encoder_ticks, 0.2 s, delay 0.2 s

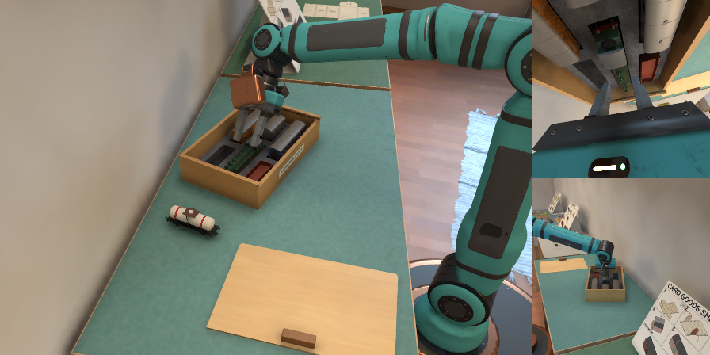R joints 23 -2 109 36 78 -103, 623 -96 83, 18 55 -82, -95 32 0, 37. Camera 409 764 684, 15 -76 -63, -98 -20 1
2306,2026,3288,2455,2940,872,37

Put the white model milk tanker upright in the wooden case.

2261,1971,3279,2463,2880,1068,58
